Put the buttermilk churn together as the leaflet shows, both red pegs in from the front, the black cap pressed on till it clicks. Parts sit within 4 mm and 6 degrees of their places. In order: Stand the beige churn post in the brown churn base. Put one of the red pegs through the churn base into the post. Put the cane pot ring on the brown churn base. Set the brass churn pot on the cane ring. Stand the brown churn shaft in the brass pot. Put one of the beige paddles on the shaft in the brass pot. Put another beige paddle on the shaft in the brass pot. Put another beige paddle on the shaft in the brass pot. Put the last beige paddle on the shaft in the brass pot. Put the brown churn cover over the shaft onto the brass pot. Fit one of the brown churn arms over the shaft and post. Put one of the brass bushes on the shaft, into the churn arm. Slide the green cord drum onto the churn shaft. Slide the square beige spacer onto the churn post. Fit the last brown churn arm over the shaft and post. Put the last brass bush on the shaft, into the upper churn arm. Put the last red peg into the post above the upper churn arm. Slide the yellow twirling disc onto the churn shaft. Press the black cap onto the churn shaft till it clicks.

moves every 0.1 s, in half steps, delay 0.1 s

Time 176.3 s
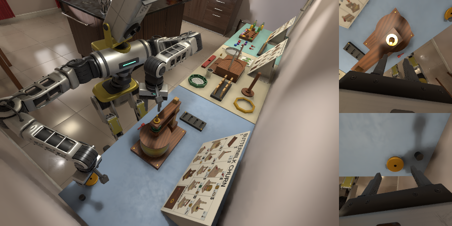C548 R435687316480598507468500405080e381616339 L497636374500600500400500499043e537583433

L467582568500540500503
L472596557502540500500
L476606547502538500494
L480610538500538502500
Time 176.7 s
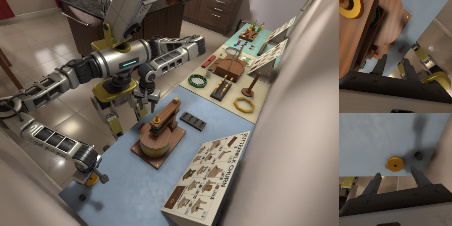C548 R435687316480598507468500405080e381616339 L490655388501600500404501528045e542588436

L481610536500538502500
L483604534500536500500
L485594530500534500500
L488572523500526500500
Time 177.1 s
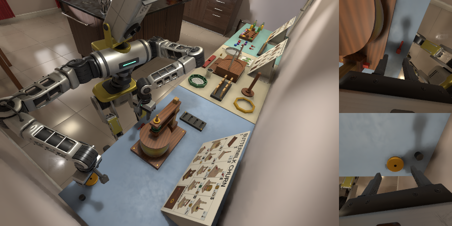C548 R435687316480598507468500405080e381616339 L486678396500600500415501553040e544599432

L492548517500516500503
L495524509500508500500
hold
L502500500500500500495
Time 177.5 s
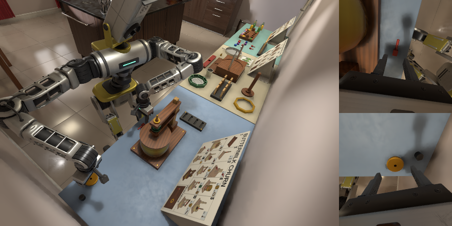C548 R435687316480598507468500405080e381616339 L484687399500600500422500562043e544605429

hold
hold
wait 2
L500518498
L500538498e497518492
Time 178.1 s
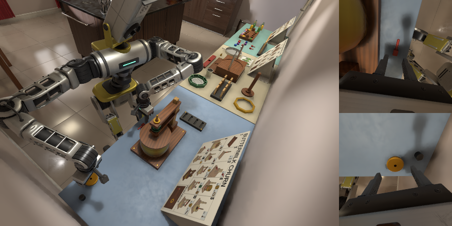C548 R435687316480598507468500405080e381616339 L484687399500600500422500562038e544605429

L500542498e491520489
L500538500e495518492
L500534500
L500530500500500502500
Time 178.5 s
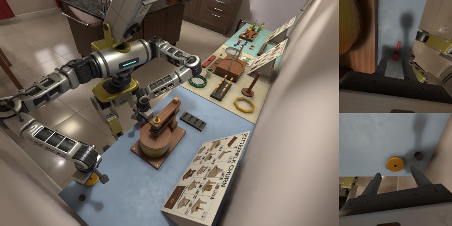C548 R435687316480598507468500405080e381616339 L484696398500600500422500562038e542609427

L500518500
L500506500500500500462
hold
L500500500
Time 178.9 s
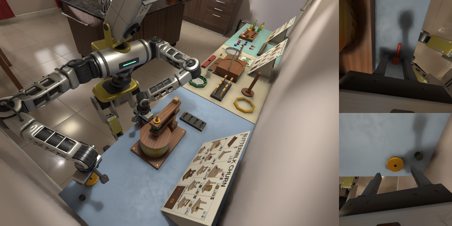C548 R435687316480598507468500405080e381616339 L484700398500600500422500562031e542612427

hold
L500496500
L500474500
L502448500500496500500
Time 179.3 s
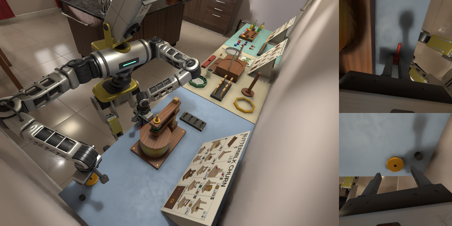C548 R435687316480598507468500405080e381616339 L484700398500600500422500562015e542612427

L508426503500484500500
L515416507500468500500
L523418508500448500500
L531426509502434500500e520448540
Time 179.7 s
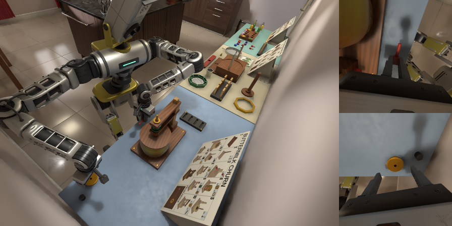C548 R435687316480598507468500405080e381616339 L486685399500600500415500552015e545604431

L533428511502428500500
L533428513500428500500
L533430513500428500500
L535430511502428500500
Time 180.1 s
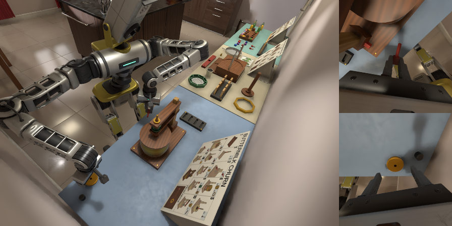C548 R435687316480598507468500405080e381616339 L493669401500600499400500503015e550593441

L533428511502428500500
L533430511500428498500
L533430511500428498500
L533434511500432500500e497458549
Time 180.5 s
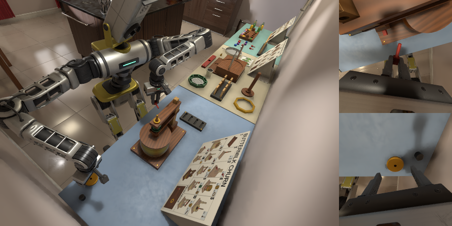C548 R435687316480598507468500405080e381616339 L500653404500600500413500451015e552584452

L531446505500444500500
L530460497502460500500
L533478487502478500500
L532494483500492500500
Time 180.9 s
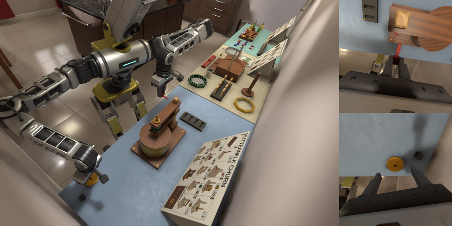C548 R435687316480598507468500405080e381616339 L507641405500600500441500419015e552577461

L521500488
hold
hold
hold
